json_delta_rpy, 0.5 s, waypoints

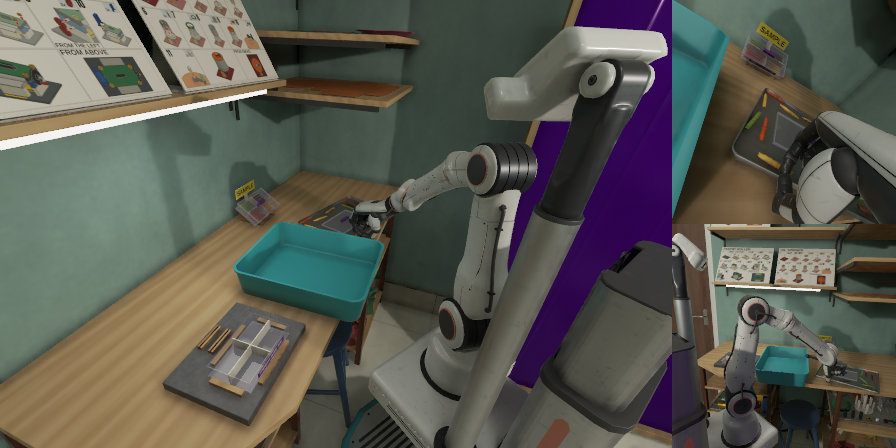R 600 -127 8, 16 3 -99, 98 13 16, 0, tips 23 58 154, 27 76 157, 10 64 90, -14 61 80, -31 59 73. Base. Camera -177 585 652, 69 -52 -49, -58 -81 4

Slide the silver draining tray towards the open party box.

{"arm": {"position": {"x": -28.3, "y": 4.7, "z": -1.4}, "rotation": {"roll": 0.2, "pitch": 0.5, "yaw": 1.4}, "thumb": {"thumb_x": 0.3, "thumb_y": 1.5, "thumb_z": -0.9}, "index": {"index_x": 0.2, "index_y": -2.0, "index_z": -0.9}, "middle": {"middle_x": 0.0, "middle_y": -0.1, "middle_z": 0.4}, "ring": {"ring_x": -0.3, "ring_y": 0.3, "ring_z": -0.6}, "little": {"little_x": 0.3, "little_y": 0.0, "little_z": -0.4}}, "base": {"forward": 0.0, "left": -0.1, "turn_left": 0.0}}
